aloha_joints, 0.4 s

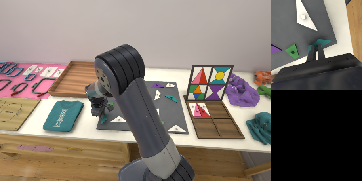R joints -28 41 90 0 48 -33, 461 209 41, 1 0 -100, -87 49 -1, 10. Torso joints 464. Base. Camera 18 132 690, 66 -19 -73, -28 -96 0
[-0.481, 0.723, 1.578, -0.003, 0.830, -0.576, 0.09, 0.464, 0.000, 0.000, 0.000]

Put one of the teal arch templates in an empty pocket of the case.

[-0.368, 0.610, 1.674, 0.000, 0.851, -0.559, 0.00, 0.464, 0.000, 0.000, 0.000]
